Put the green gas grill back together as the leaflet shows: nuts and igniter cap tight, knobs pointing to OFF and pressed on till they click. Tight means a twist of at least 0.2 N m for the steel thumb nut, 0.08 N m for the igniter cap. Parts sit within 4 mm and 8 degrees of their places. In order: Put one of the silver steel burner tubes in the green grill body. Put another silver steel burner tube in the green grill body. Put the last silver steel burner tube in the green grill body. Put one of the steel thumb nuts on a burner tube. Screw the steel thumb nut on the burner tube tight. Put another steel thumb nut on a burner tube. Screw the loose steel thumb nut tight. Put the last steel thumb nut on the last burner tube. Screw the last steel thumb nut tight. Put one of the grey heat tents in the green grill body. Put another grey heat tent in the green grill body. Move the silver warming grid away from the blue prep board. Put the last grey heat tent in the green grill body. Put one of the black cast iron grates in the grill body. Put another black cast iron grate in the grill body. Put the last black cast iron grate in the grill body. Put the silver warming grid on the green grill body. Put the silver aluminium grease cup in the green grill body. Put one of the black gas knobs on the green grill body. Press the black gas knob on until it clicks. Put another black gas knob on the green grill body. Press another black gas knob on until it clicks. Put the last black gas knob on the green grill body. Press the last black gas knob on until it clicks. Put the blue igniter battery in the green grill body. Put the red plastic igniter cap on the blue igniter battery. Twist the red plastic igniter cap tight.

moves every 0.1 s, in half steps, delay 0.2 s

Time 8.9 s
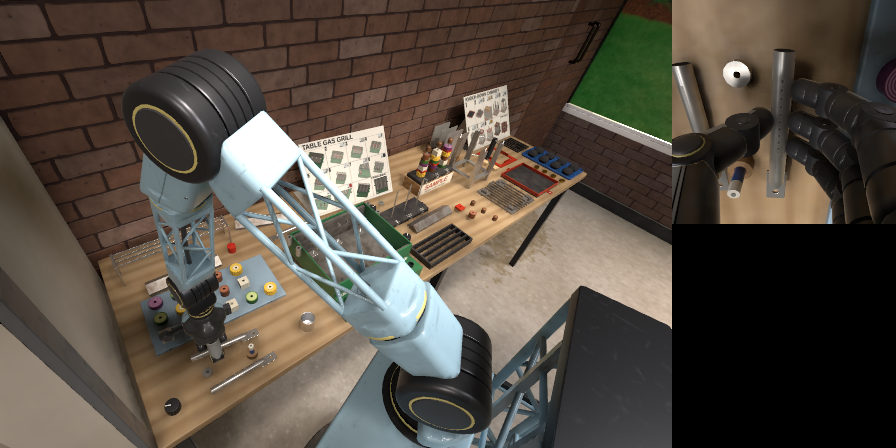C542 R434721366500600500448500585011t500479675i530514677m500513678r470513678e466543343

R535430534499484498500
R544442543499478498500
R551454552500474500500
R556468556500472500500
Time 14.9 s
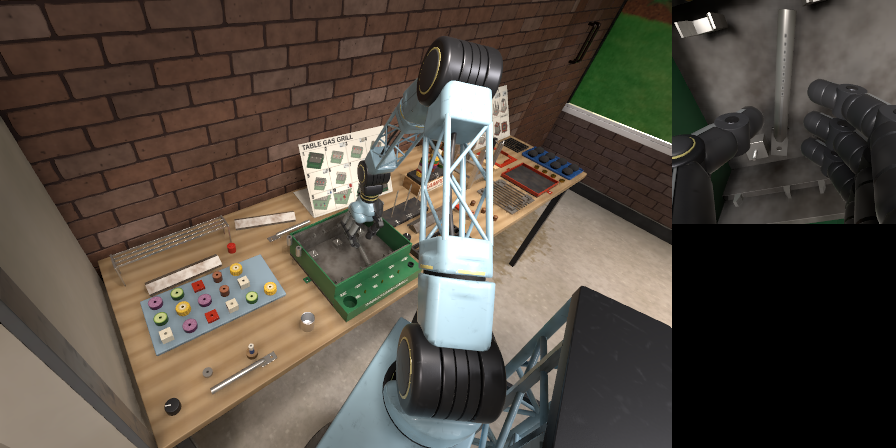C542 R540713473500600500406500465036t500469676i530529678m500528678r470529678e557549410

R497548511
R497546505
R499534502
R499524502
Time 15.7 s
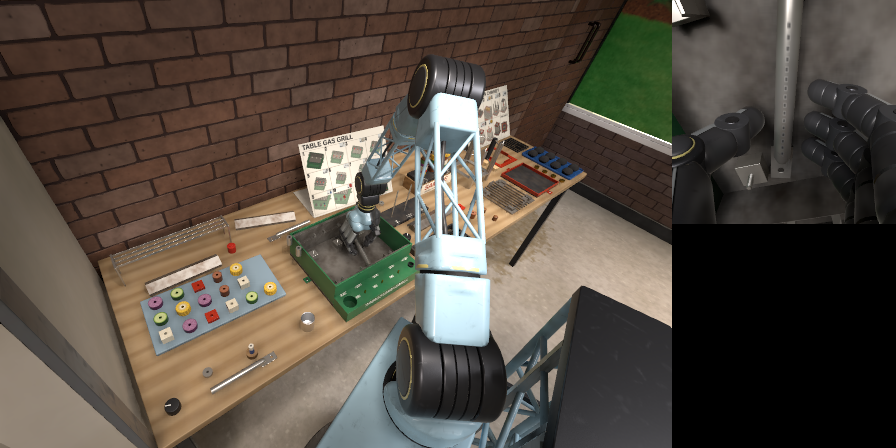C542 R540726475500600500406500466036t500470676i530529678m500528678r470529678e556558417

Rt500505500i500495500m500495500r500495500
hold
Rt500506500i500495500m500495500r500495500
Rt500506500i500495500m500495500r500495500
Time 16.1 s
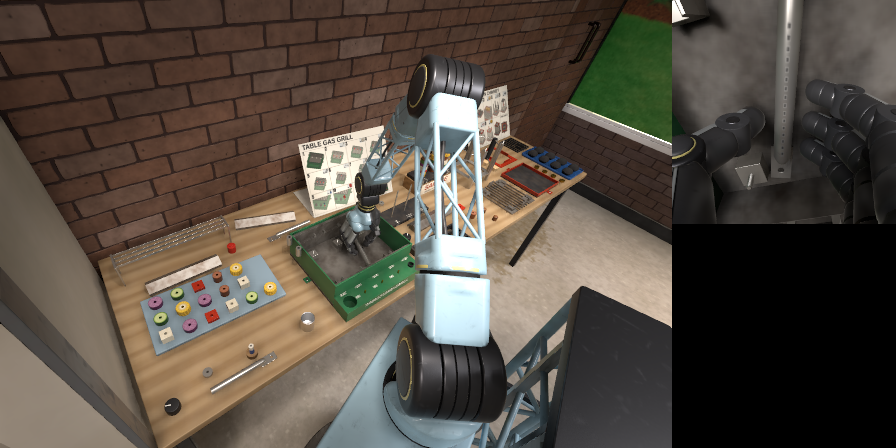C542 R540726475500600500406500466031t500471676i530526678m500526678r470526678e556558417

Rt500506500i500495500m500495500r500495500
Rt500506500i500495500m500495500r500495500
Rt500506499i500495500m500495500r500495500
Rt500506499i500495500m500495500r500495500
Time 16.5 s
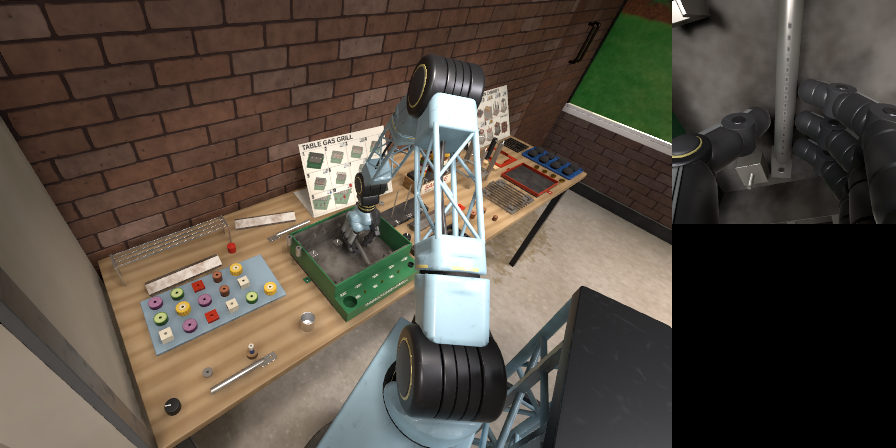C542 R540726475501600500406501466021t500476676i530520678m500520678r470520678e555558417

Rt500506500i500495500m500495500r500495500
Rt500501500i500499500m500500499r500495500
Rt500508496i500496498m500496498r500497498
Rt500517492i500492496m500491496r500493496
Rt500524489i500488495m500488496r500490495
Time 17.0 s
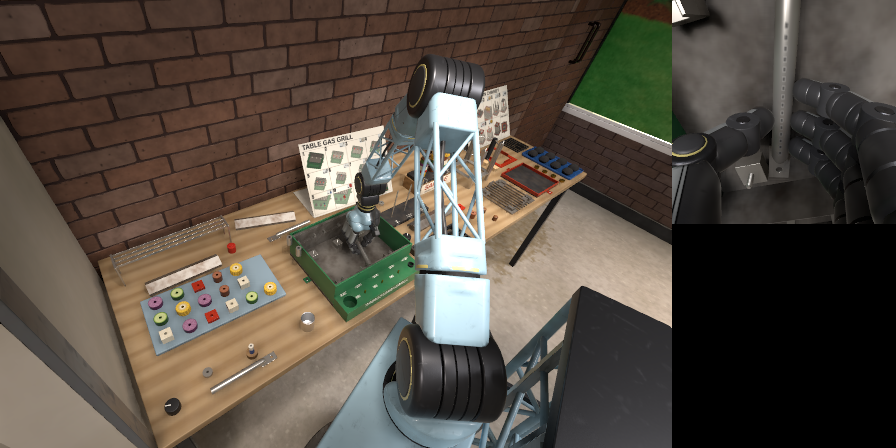C542 R540726475501600500406501466014t500479677i530516679m500516678r470516679e555558417

R499502498t500522490r500489496
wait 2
R499498498
R499492498
R500488500
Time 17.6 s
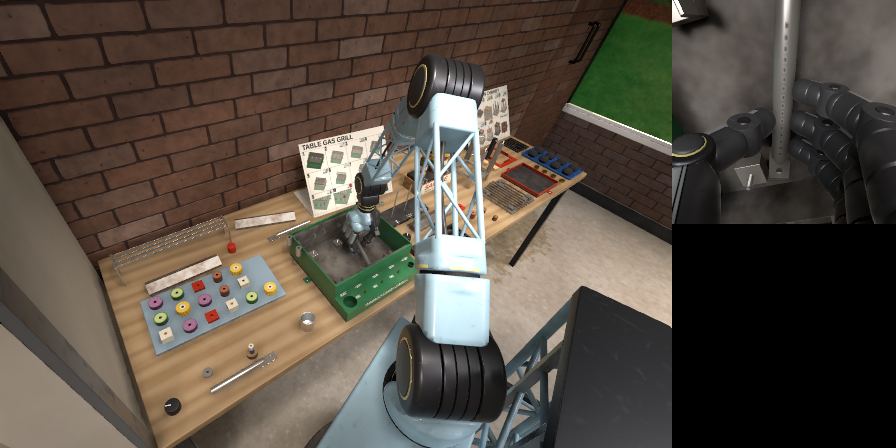C542 R540726475500600500406500466011t500481675i530515678m500515678r470515677e556558417

R500484500
R500474500
R499460498
R496452495500496500500
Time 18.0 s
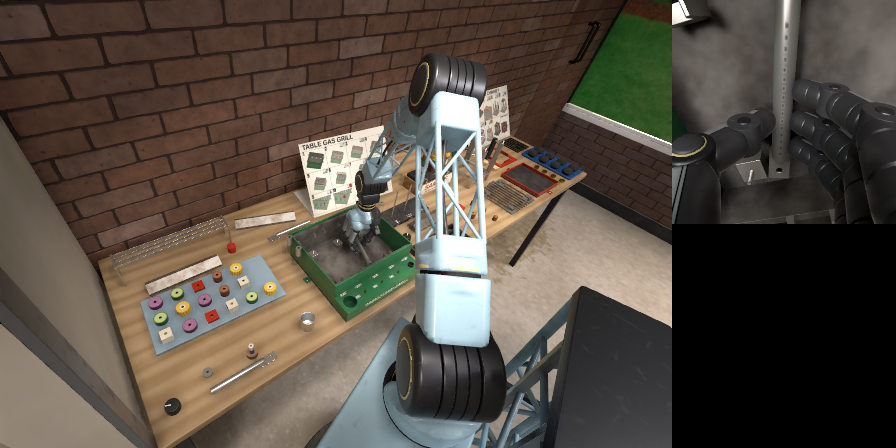C542 R540724475500600500406500466011t500481675i530515678m500515678r470515678e556557416

R490454486500492500500
R479472473500484500500
R472492460500476500500
R469502459500472500500
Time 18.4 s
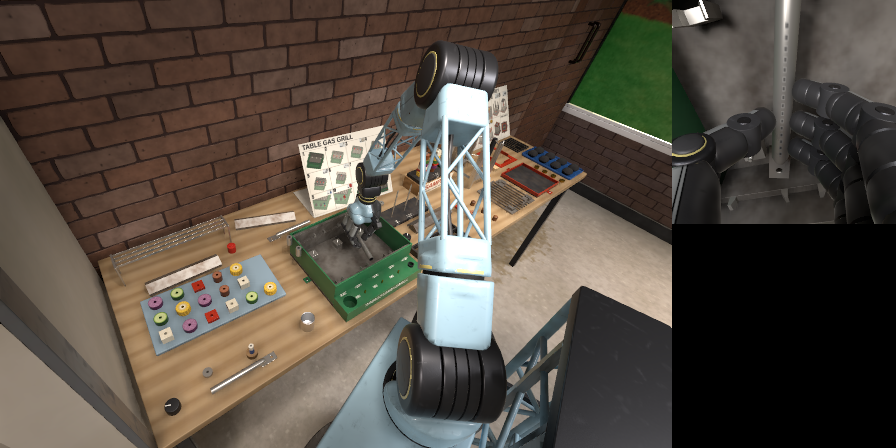C542 R538715474500600500407500463011t500481675i530515678m500515678r470515678e557550411

R470504463500474500500
R476502469498480501500
R483502476498484501500
R492500488
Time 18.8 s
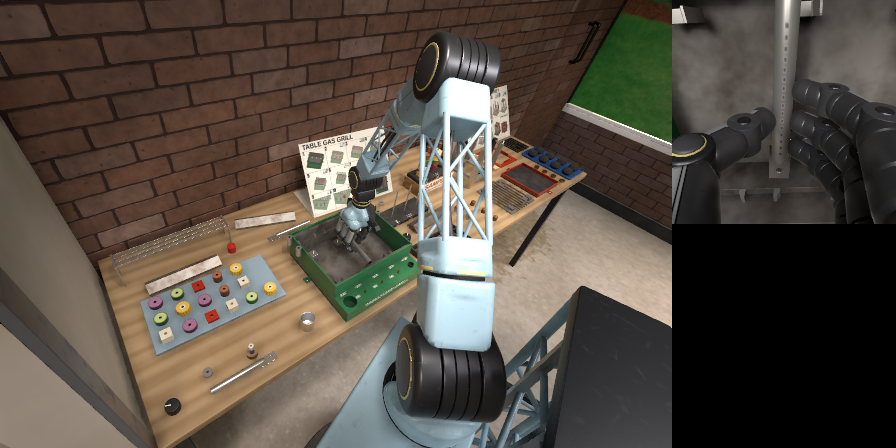C542 R532714465500600501416500446011t500481675i530515678m500515678r470515678e555547408

R496500495
hold
hold
hold
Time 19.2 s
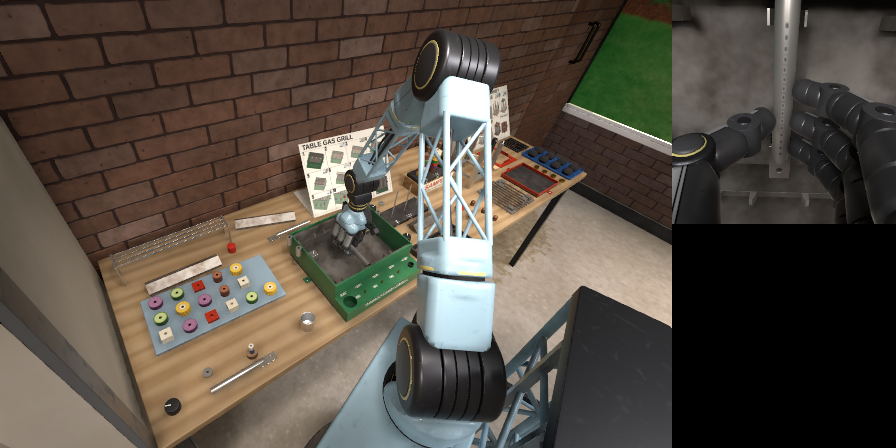C542 R530715462500600500420500440011t500481675i530515678m500515678r470515678e554546408

R500504500
R500508500499498498500
R499510498
R499510498
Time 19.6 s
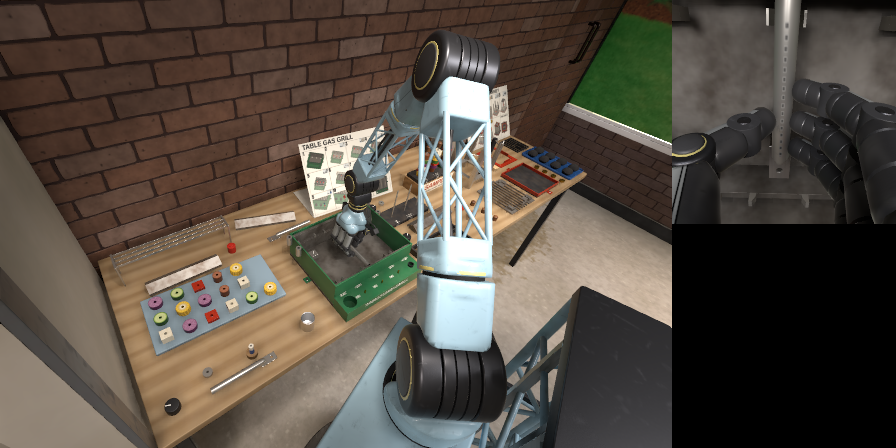C542 R530715462500600500420500440011t500481675i530515678m500515678r470515678e554546408

R502508499
R500506500
R500506500
hold
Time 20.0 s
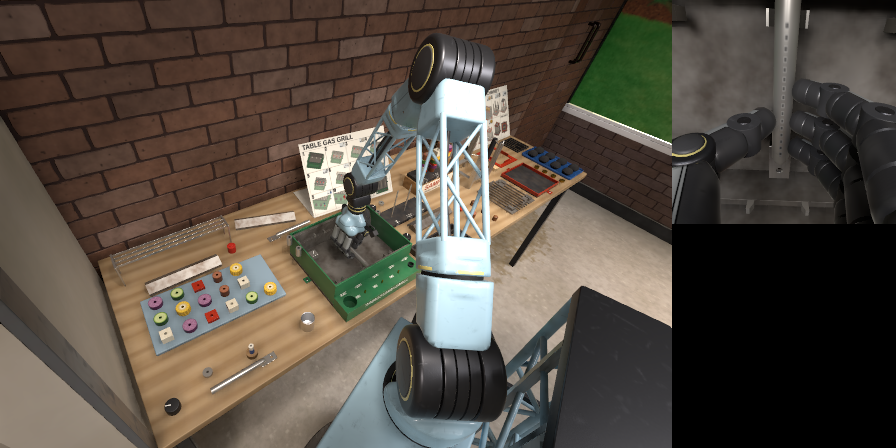C542 R530717462501600500420500440011t500481675i530515678m500515678r470515678e553548409

R500504500
R500504500
R500508500
R500510500
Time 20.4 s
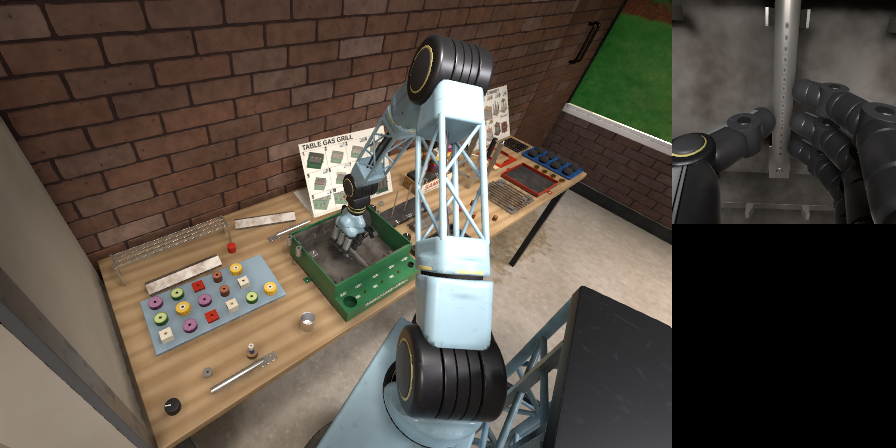C542 R530719462501600500420500440011t500481675i530515678m500515678r470515678e553549410

R500510500
R500510500
R499508498
R499508498
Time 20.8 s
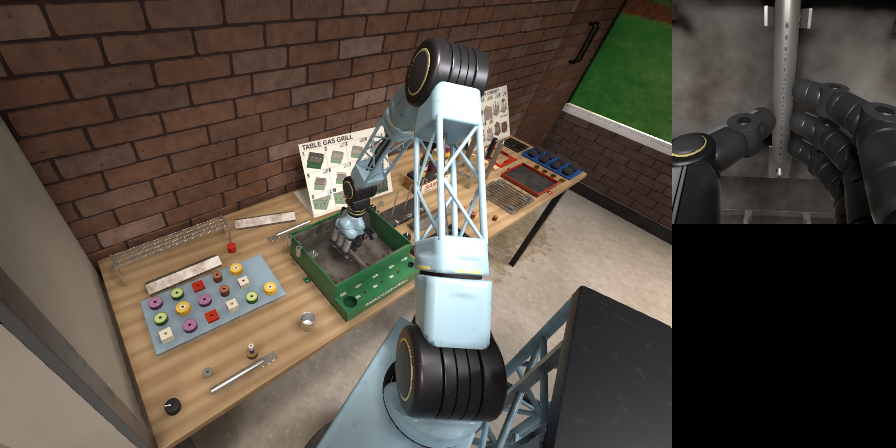C542 R530721462501600500420500440011t500481675i530515678m500515678r470515678e553550411

R500500500
hold
R500500500
hold
hold
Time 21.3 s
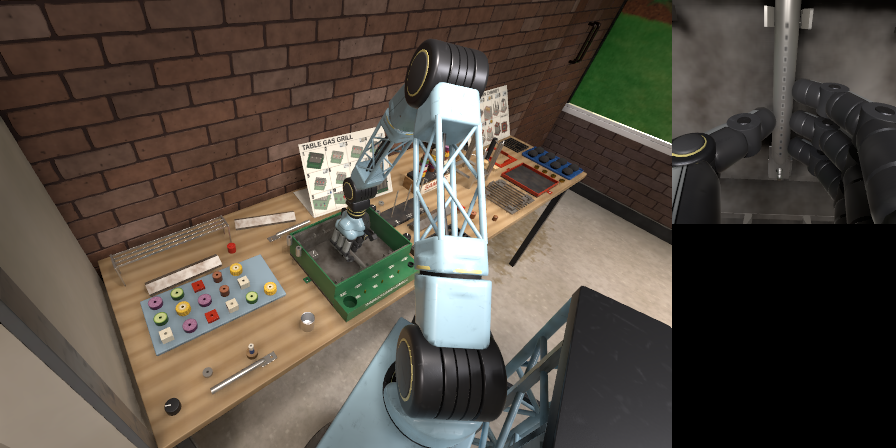C542 R530721462501600500420500440011t500481675i530515678m500515678r470515677e552551411

hold
Rt500520492i500489496
Rt500510496i500495498m500495498r500495498
Rt500499500i500500501m500500501r500500501
Ri500501500m500501500r500501500
hold
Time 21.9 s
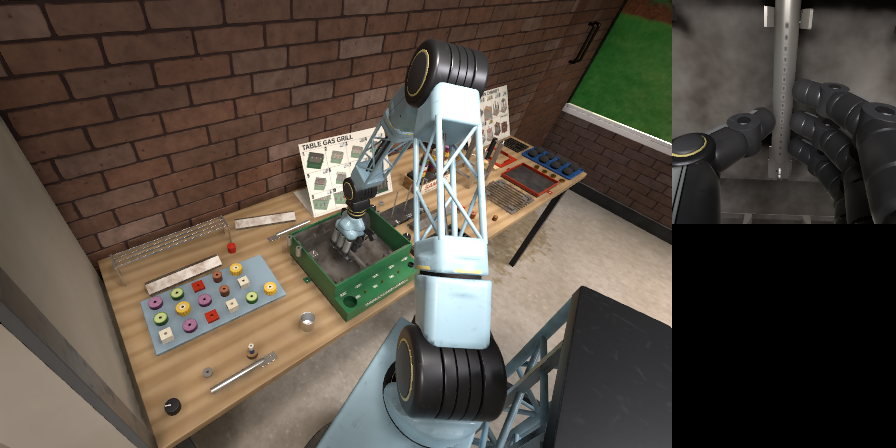C542 R530721462501600500420500440012t500480675i530515678m500515678r470515678e552551411

Rt500500499i500501499m500501499r500501499
Rt500499500i500502500m500502500r500502500
Rt500495500i500506500m500506500r500507500
Rt500494500i500507500m500507500
hold
Rt500498500
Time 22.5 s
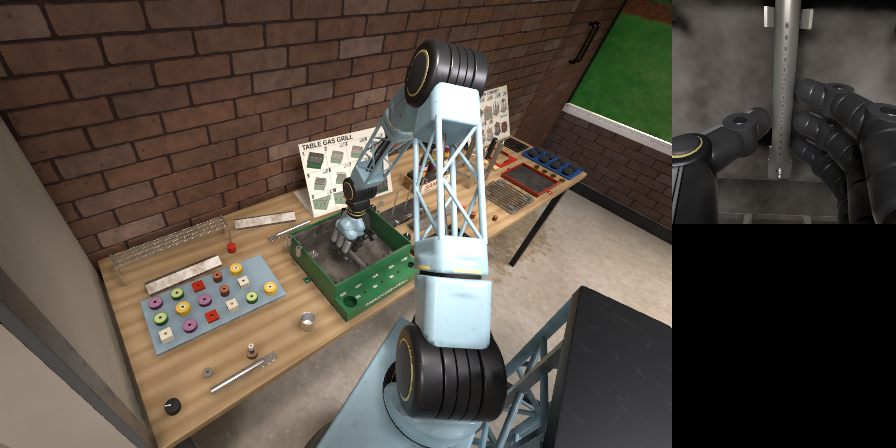C542 R530721462501600500420500440021t500476675i530520678m500520678r470520678e552551411

R500482500t500501500
R500456500
R496426495500502500500r500501500
R492406486500506500500
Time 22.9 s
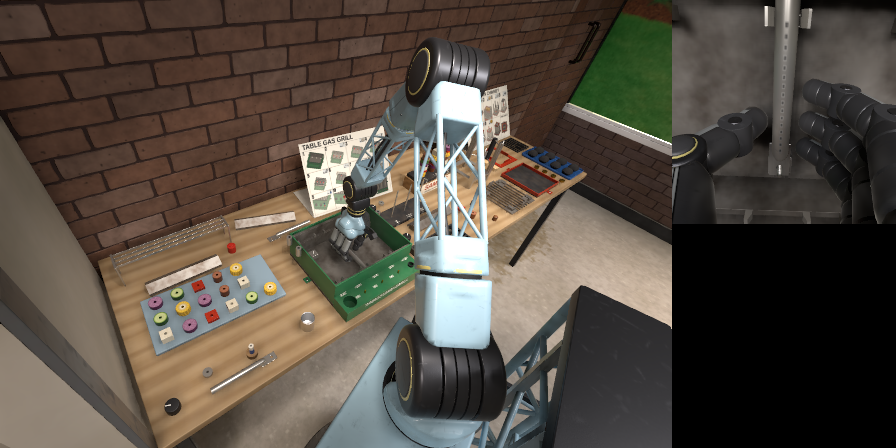C542 R530719462501600500420500440027t500473675i530524678m500524678r470523678e553550411

R478400467500514500500
R460406443500524500500
R442432417498532501500
R431464401498540501500
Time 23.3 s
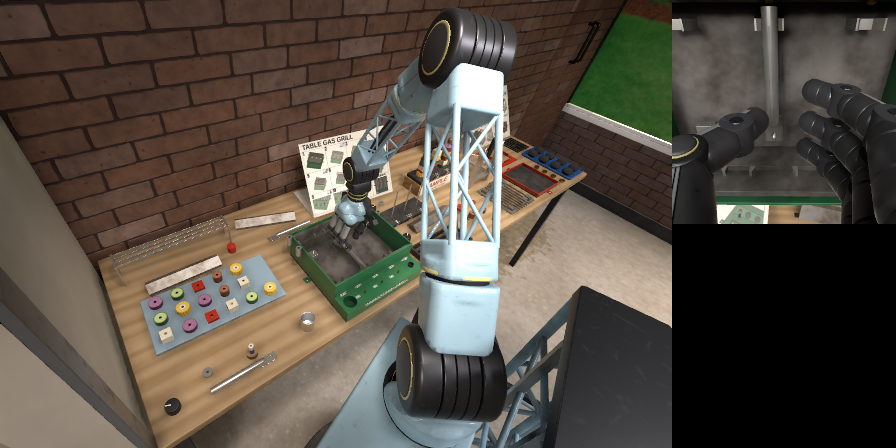C542 R527699457500600501416501446026t500474675i530524678m500524678r470524678e553537399

R430490397498542501500
R428504396498542501500
R431510399498542501500
R435512405498540501500
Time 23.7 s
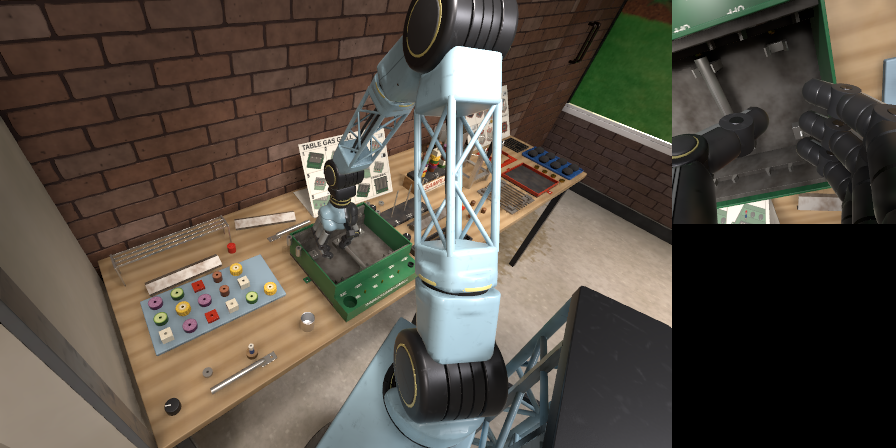C542 R512693436500600500404500473026t500474675i530524678m500524678r470524678e542525384

R438512408498536501500
R439512412500536500500
R439512414500534500500
R442512415498534501500
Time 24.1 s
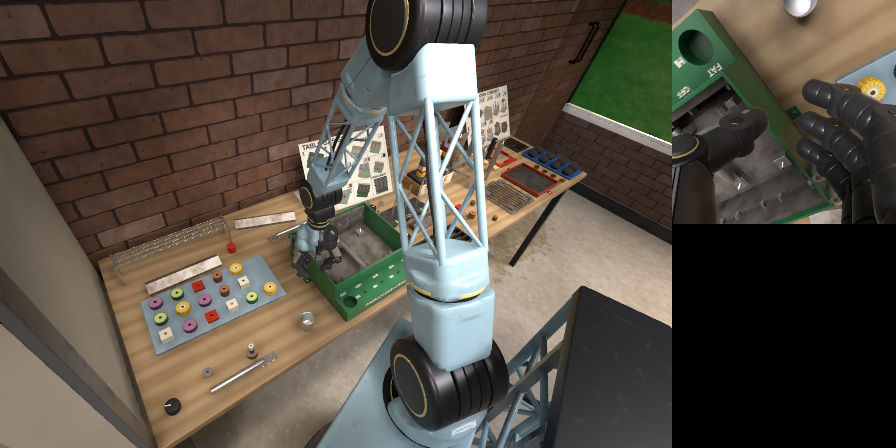C542 R498695416500600500400500502026t500474675i530524678m500524678r470524678e528522375

R444510416498534501500
R444510416500534500500e452500464
R440510416500534500500e460502470
R441512413498534501500e461504472
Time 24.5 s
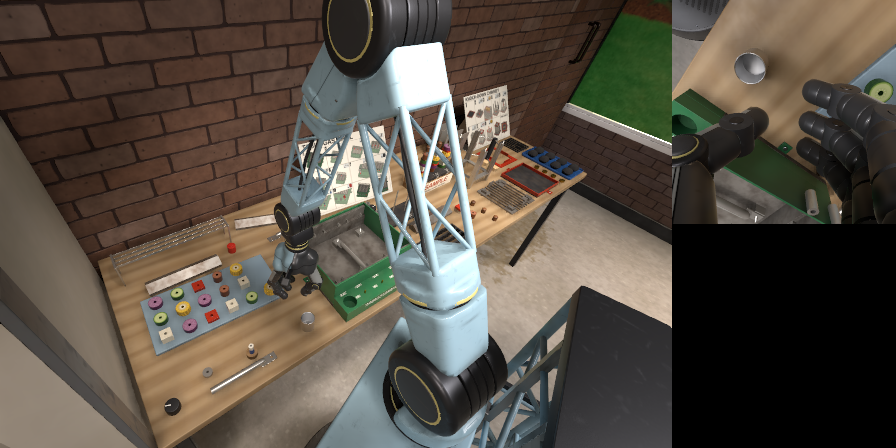C542 R485698398500600500404500528026t500474675i530524678m500524678r470524678e515521366

R439512412498536501500e458504471
R438512410500536500500e457506469
R439512412500536500500e455508467
R441516413498536501500e453510468
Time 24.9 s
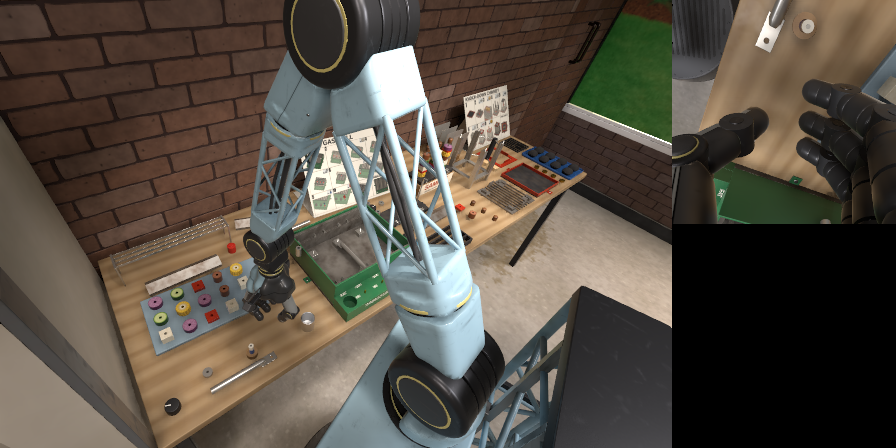C542 R472700379500600500415500552026t500474675i530524678m500524678r470524678e505521359

R442518415499536502500e451514467
R445522420501532502500e447516461
R451524427500528500500e443520456
R464530450498520501500
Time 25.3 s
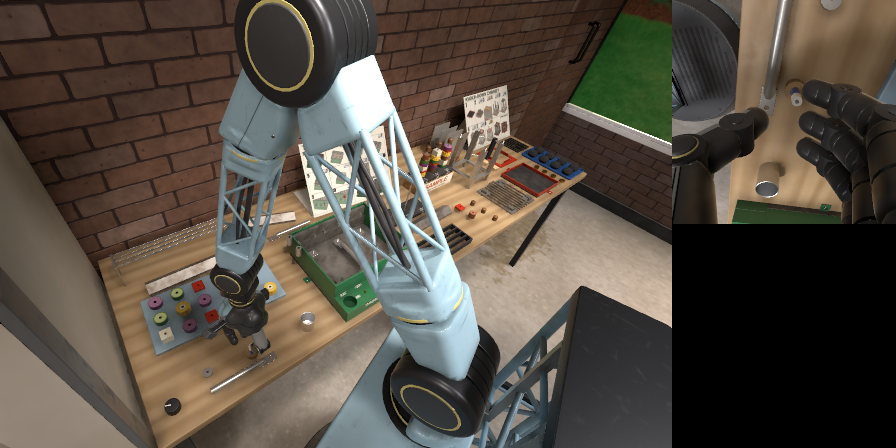C542 R459704360500600500431500573026t500474675i530524678m500524678r470524678e494524351

R480530475499512502500
R493520492
R499506498500502500500
hold
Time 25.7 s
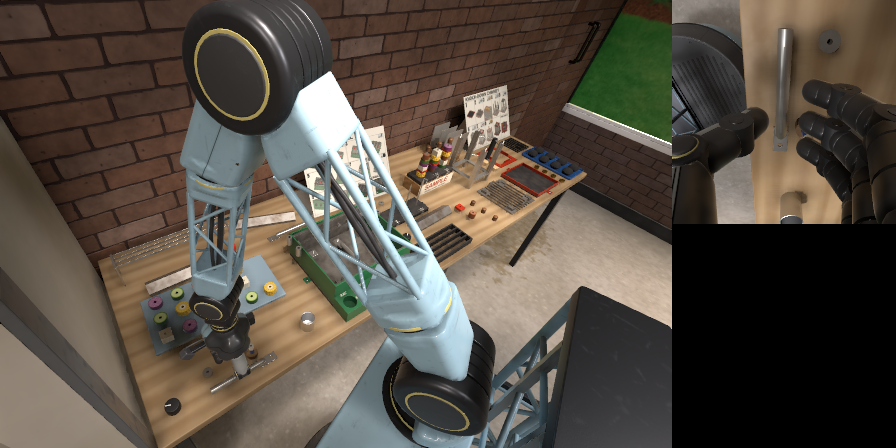C542 R453710351500600500441500581026t500474675i530524678m500524678r470524678e483528344

hold
R502522501t500497500i500502500m500502500r500502500
R502542501t500495500i500505500m500505500r500504500
R501552502500498500500i500504500
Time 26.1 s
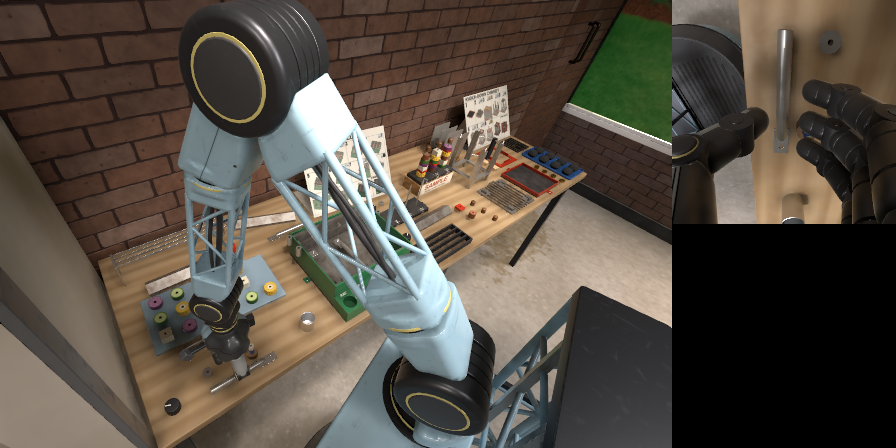C542 R453710351500600500442500581027t500474675i530524678m500524678r470524678e482529344

R500552500
R502552499
R501548502
R501538502
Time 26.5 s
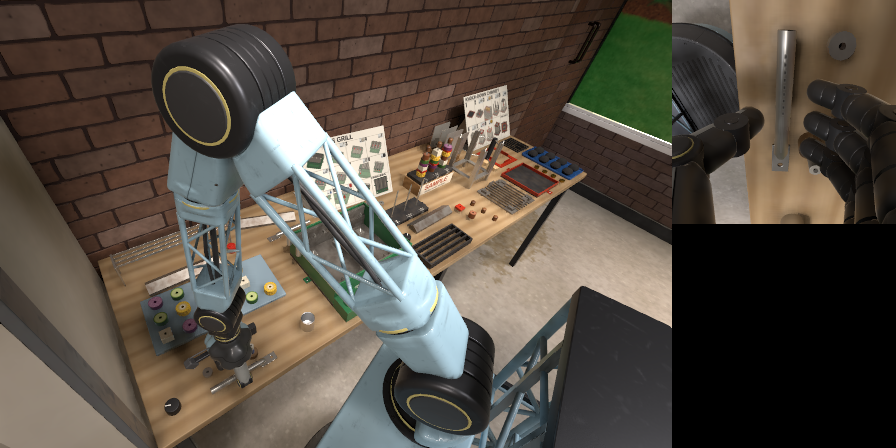C542 R453722351500600500441500581036t500470675i530528678m500528678r470528678e473537346

R502526499
R499512498
R500504500
hold
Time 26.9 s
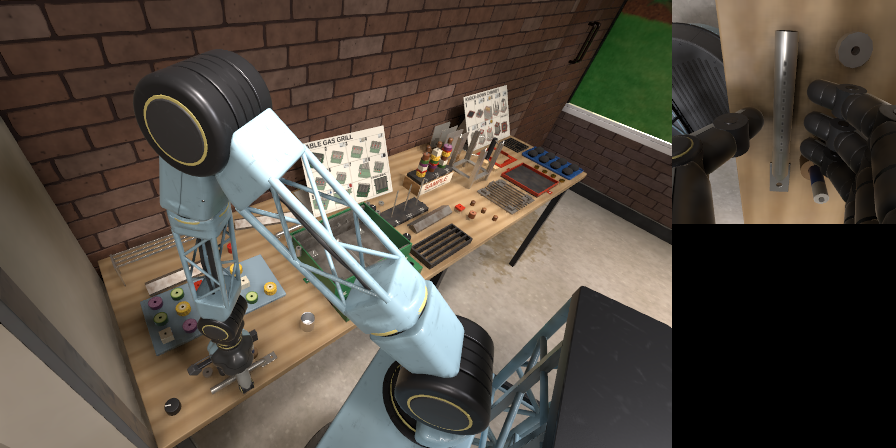C542 R453729351500600500441500581036t500469675i530528678m500528678r470528678e466545347

hold
Rt500506499i500497500m500498500r500497500
Rt500514496i500493498m500493498r500493498
Rt500521493i500489497m500489497r500489497
Rt500519493i500489497m500489497r500489497
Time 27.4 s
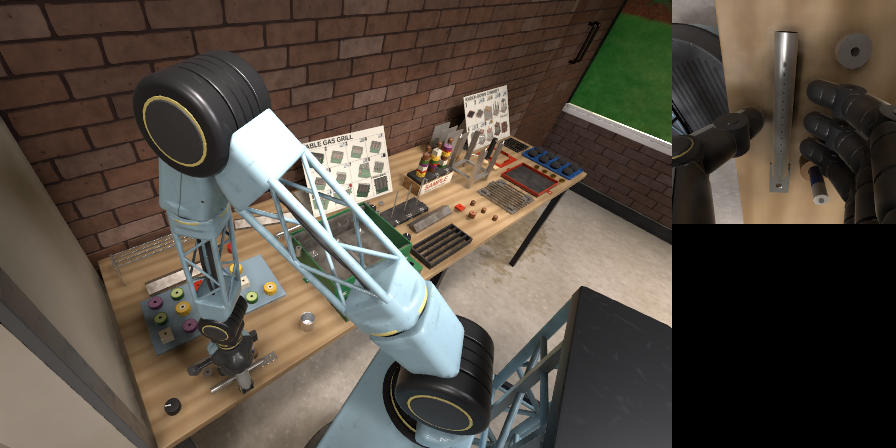C542 R453729351500600500441500581033t500472675i530527678m500528677r470527678e466545347

Rt500514495i500491498m500491498r500491498
Ri500491499m500492499r500492499
R500496500t500511497
R500494500t500512496i500491498m500492498r500492498
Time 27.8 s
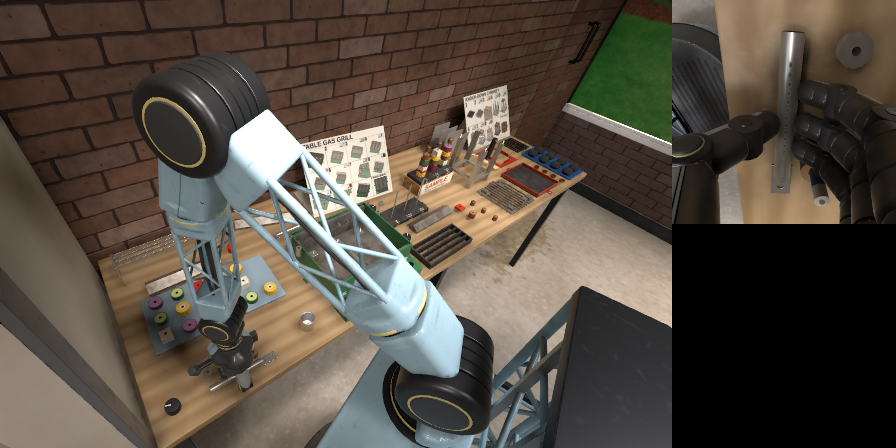C542 R453729351500600500441500581011t500485671i530519676m500519676r470519676e465545347

R500490500t500513495i500491497m500492498r500491497
R502484499t500514494i500490497m500491498r500490497
R502474499
R502458501t500515494
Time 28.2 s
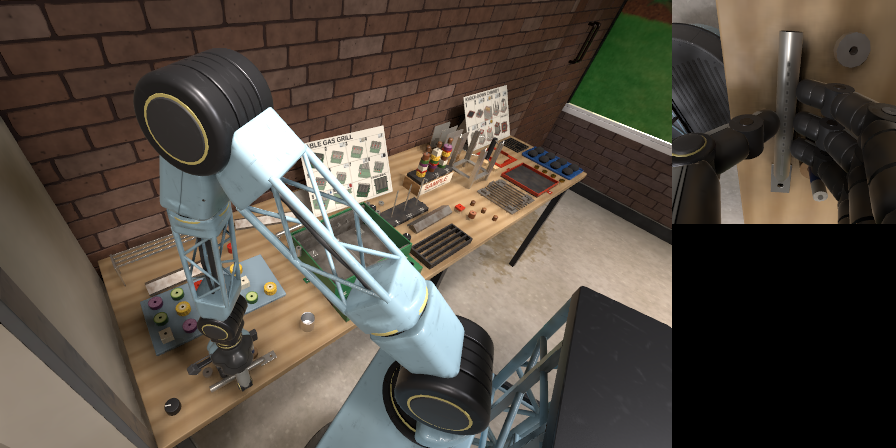C542 R453728351500600500441500581010t500484672i530518677m500518677r470518676e466544347

R505442509500496500500
R512432519501490502500
R522432533502484501500
R532440545502478501500
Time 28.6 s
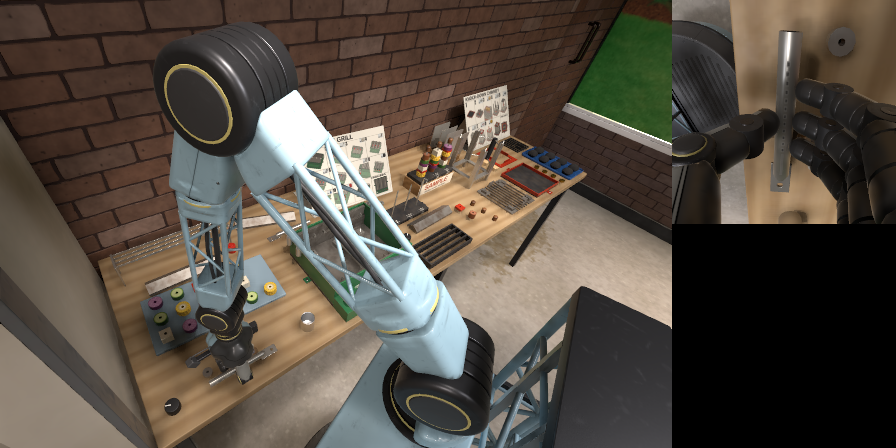C542 R454718352499600500439499580010t500484673i530518677m500517677r470517677e474537346

R537450556502472501500
R542460565502468501500
R544468566501466504500
R546476570501466504500e564482542
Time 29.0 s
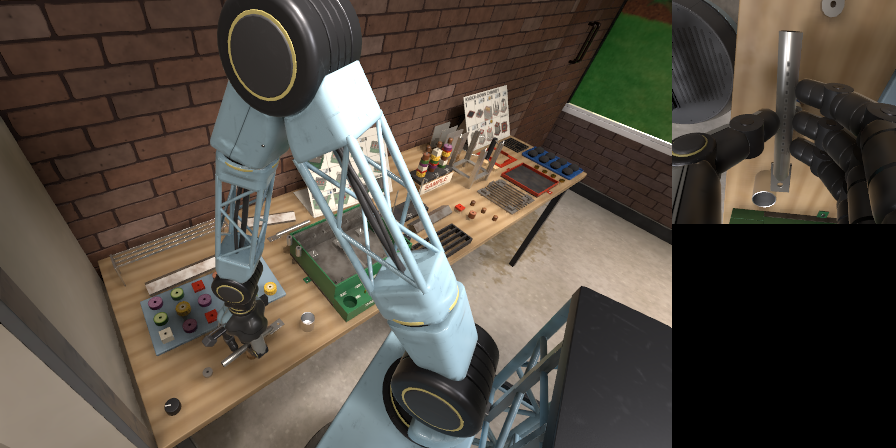C542 R461706363498600502426497567010t500484673i530518677m500517677r470517677e490526350

R548480571503466503500e558486535
R547484569503464503500e559490537
R547486568501466504500e559494539
R544488566501468504500e559496539
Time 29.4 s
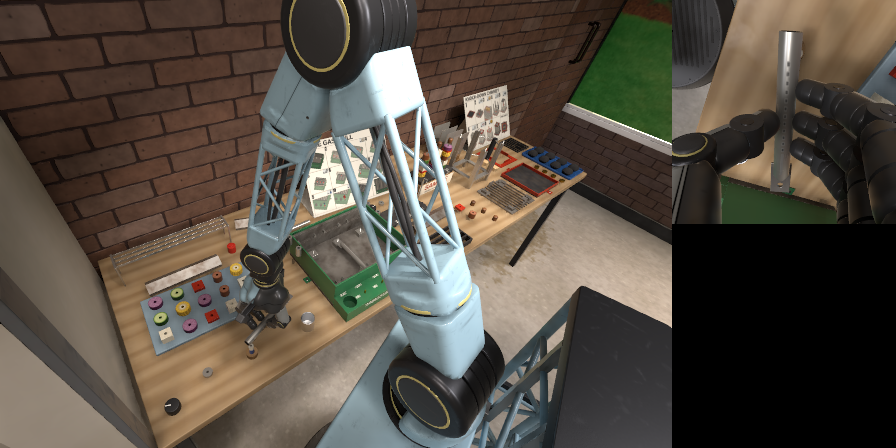C542 R471700377494600503411493546010t500484673i530518677m500517677r470517677e505521359

R542488565503468503500e559496537
R541488563501470504500e560498534
R541488561501470504500e560500533
R541488561501470504500e561502530
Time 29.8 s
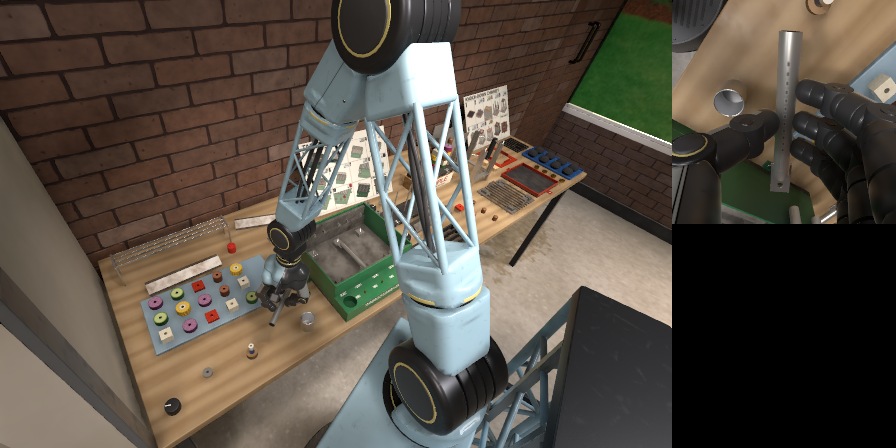C542 R480698392491600502403490523010t500484673i530518677m500517677r470517677e518520367

R541488563501468504500t500516493i500489497m500490497r500490497e559502531
R542488567499466504500e558504529
R546486572499466504500e555506525
R548488571500464506500e551508525
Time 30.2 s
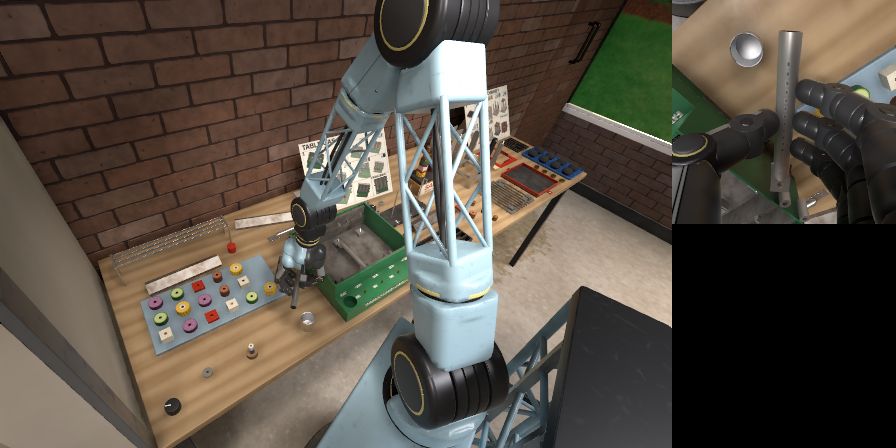C542 R489695405487599500401487500010t500484673i530517678m500517677r470517677e531520374

R549488573500464506500e555512530
R549494573499464504500
R549500573499464504500
R548512571499464504500
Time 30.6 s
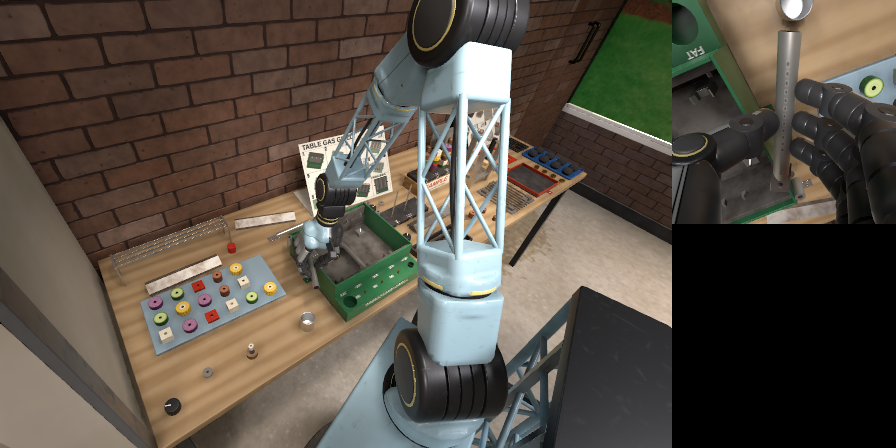C542 R499693421484599495405483474010t500484673i530517678m500517677r470517677e543522380

R546524570499466504500
R536542560499472502500
R527560544499478502500
R518568526498486501500
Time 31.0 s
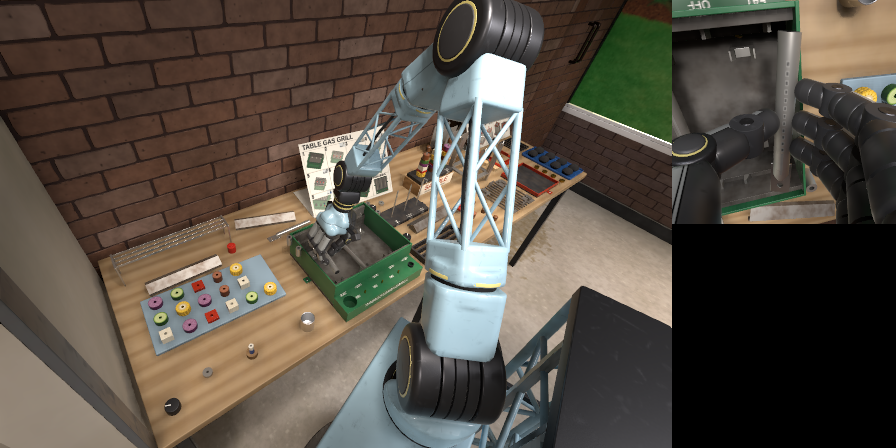C542 R510696436483598490416480450010t500484673i530517678m500517677r470517677e556529391

R510564512500494500500
R503552503
R500540500
R500526500502500499500
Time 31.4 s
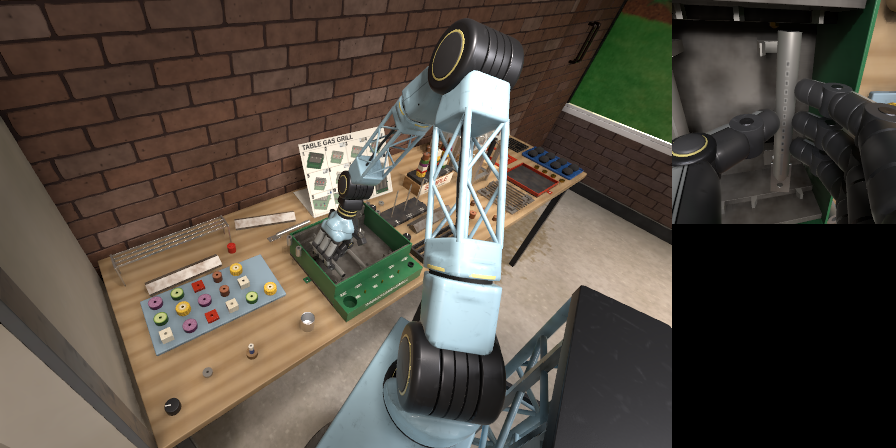C542 R513710441483598486421478443010t500484673i530517678m500517677r470517677e560541403

hold
hold
R499498498
hold
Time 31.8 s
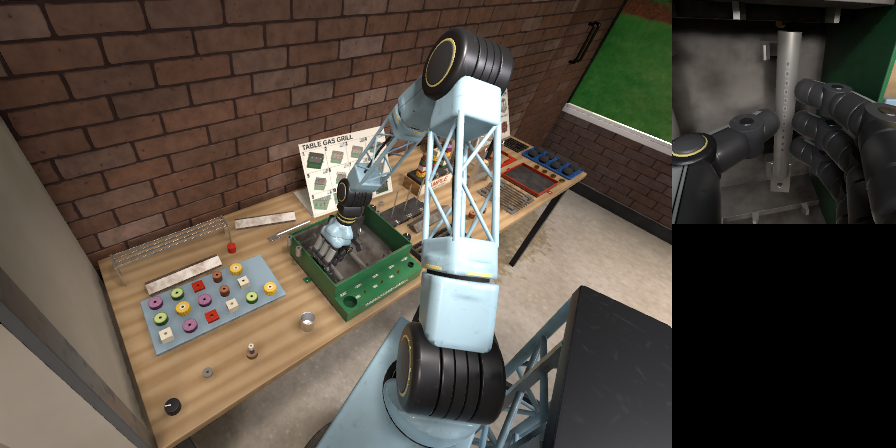C542 R513715441483598487421479443010t500484673i530517678m500517677r470517677e559546407

R500502500
R501506502501498498500
R501508502
R498506501502498499500
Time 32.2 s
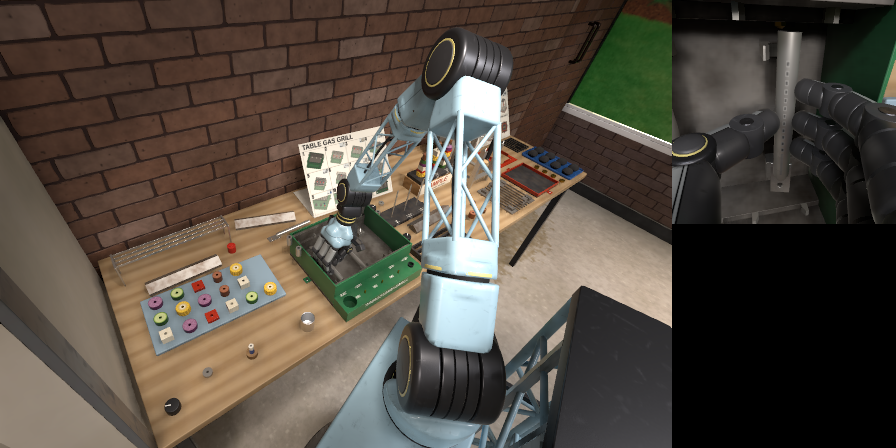C542 R513715441484598487421479443010t500484673i530517678m500517677r470517677e559545407

R500504500
R500504500
R500506500
R499506498
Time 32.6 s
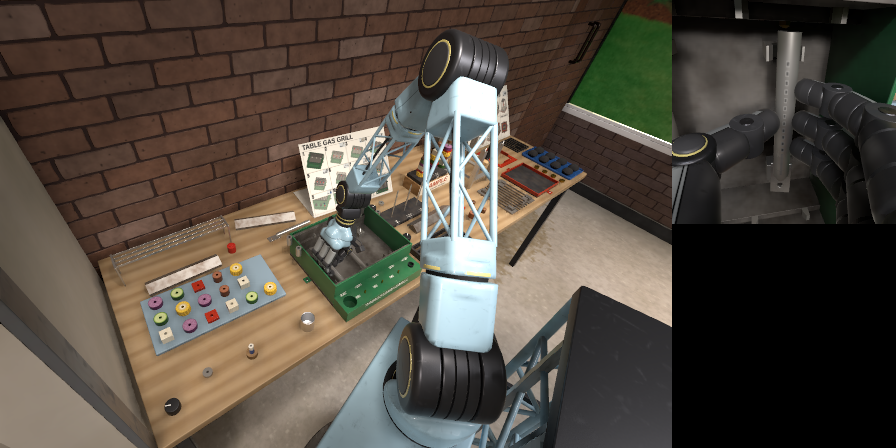C542 R513717441484598488421480442010t500484673i530517678m500517677r470517677e558546408

R499504498
R500504500
R500506500
R500508500
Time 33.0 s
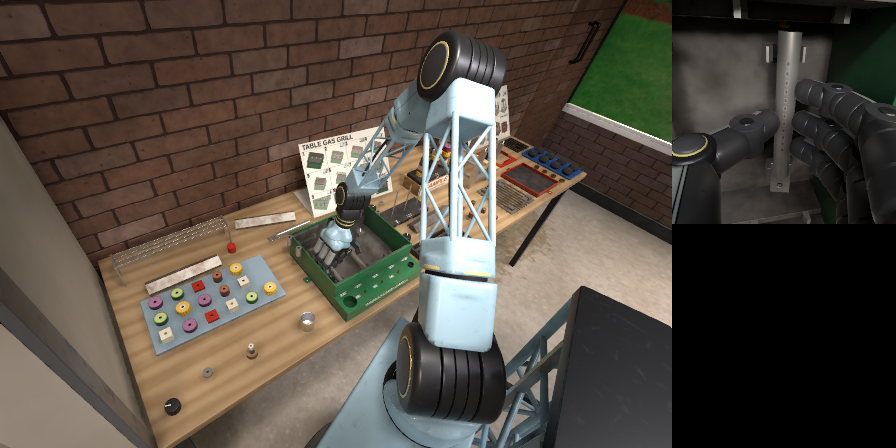C542 R513718441484598488421480442010t500484673i530517678m500517677r470517677e557547409

R500510500
R500510500
R500510500
R500508500
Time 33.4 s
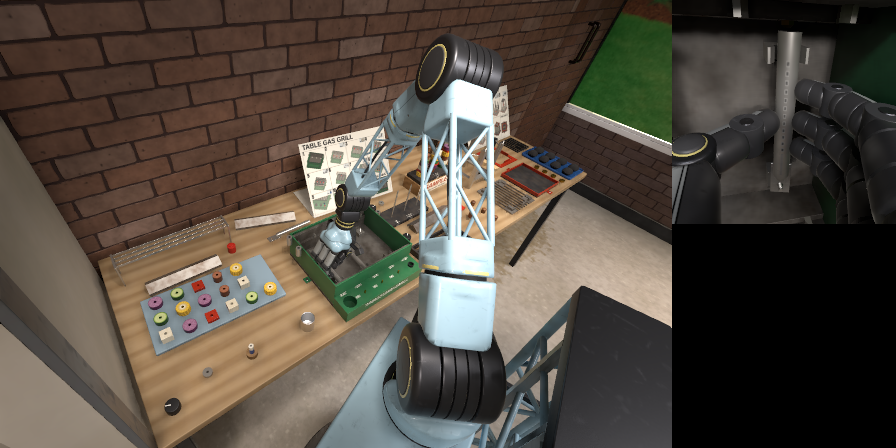C542 R513720441484598488421480442010t500484673i530517678m500517677r470517677e557548410

R500506500
R500500500
Rt500517493i500489495m500490496
hold
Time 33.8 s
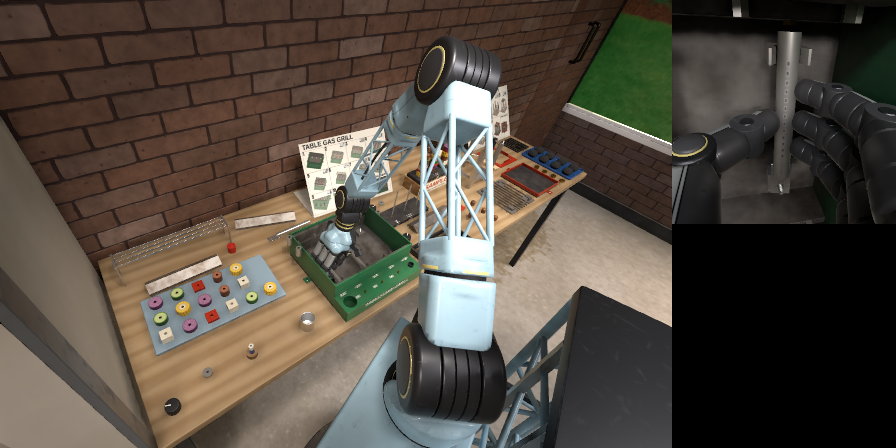C542 R513721441484598488421480441010t500484673i530517678m500517677r470517677e557549410

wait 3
Rt500510496i500494498m500494498r500494498
Rt500501500i500499500m500499500r500499500
Rt500499500i500501500m500501500r500501500
hold
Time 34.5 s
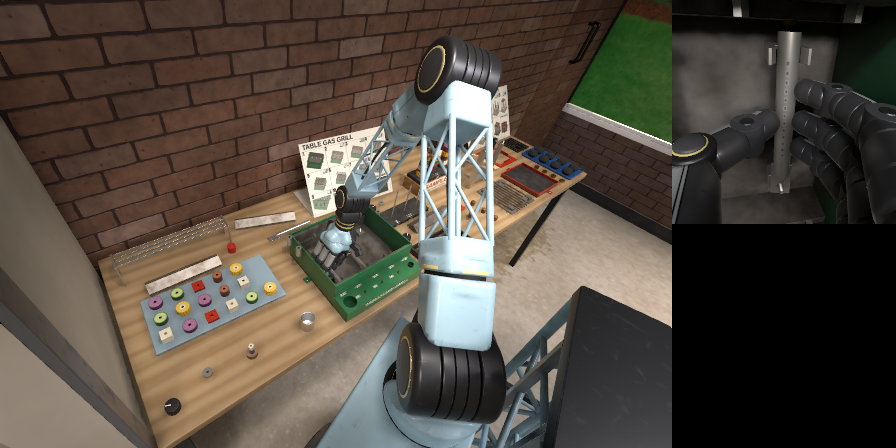C542 R513721441484598488421480442010t500484674i530517677m500517677r470517677e557549410

Rt500499500i500501500m500501500r500501500
Rt500499500
Rt500496500i500504500m500504500r500504500
Rt500496500
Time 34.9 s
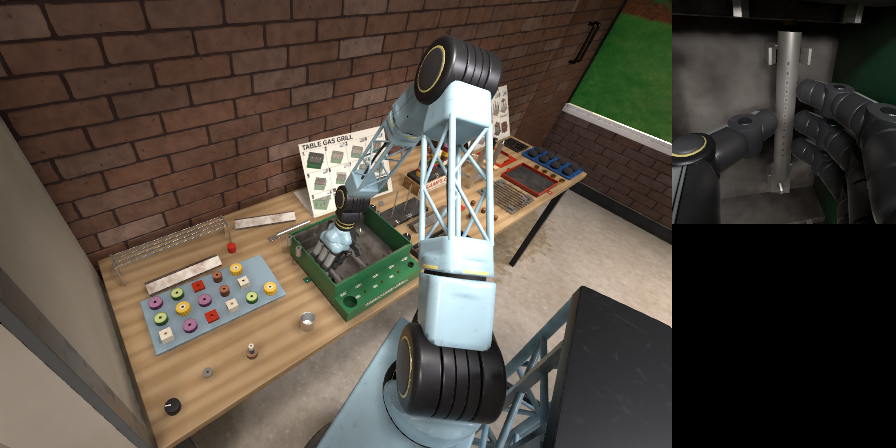C542 R513721441484598488421480442013t500482674i530519678m500519678r470519678e557549410

Ri500502500m500502500
Rt500497501i500502500m500502500
R499486498t500496501r500501500
R499460498r500501500
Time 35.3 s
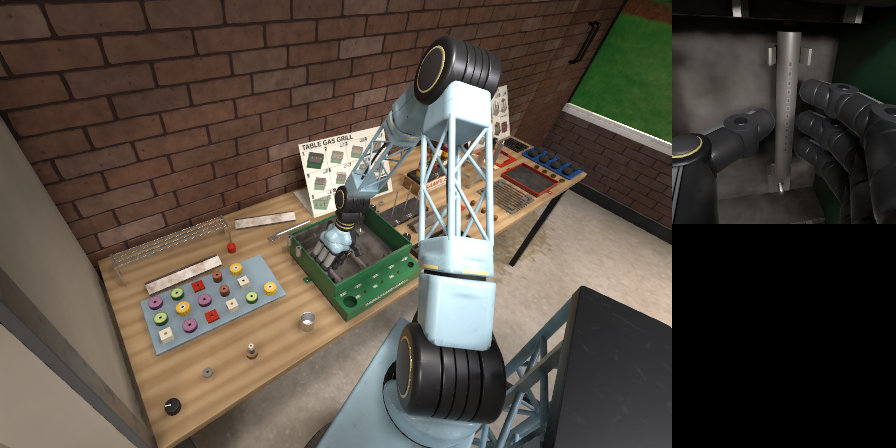C542 R513721441484598488421480442020t500479674i530522678m500522678r470522678e557549410

R499432502499508498500t500497501i500501500
R493410506499522498500t500498501
R487410514501540498500
R481428520501560498500
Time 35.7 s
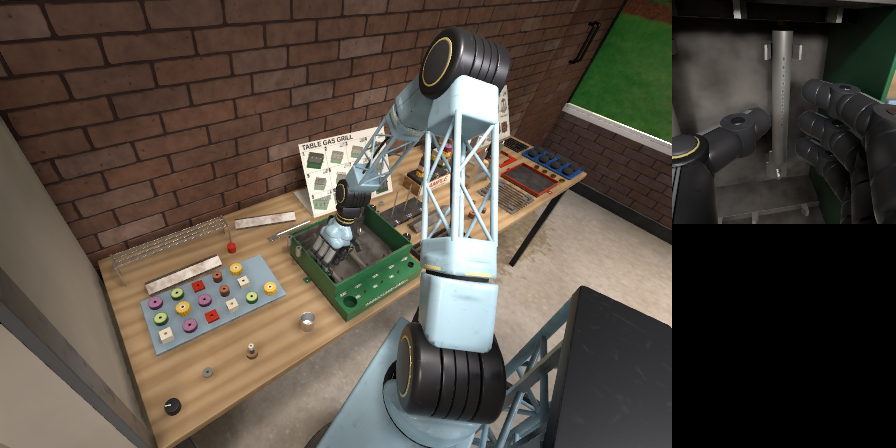C542 R513713441485598489420481443025t500475675i530523678m500523678r470523678e558544405

R476452526499574498500
R475472528501578498500
R475482528501578496500
R474486526499578496500
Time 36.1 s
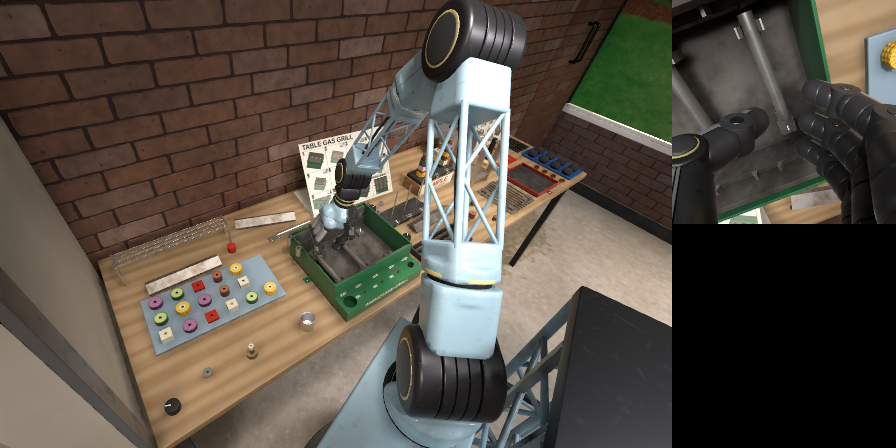C542 R509698445483598496403483481026t500474675i530524678m500524678r470524678e552532394

R475492528501578496500
R476496526501574496500
R476496524499572496500
R476498526499572496500
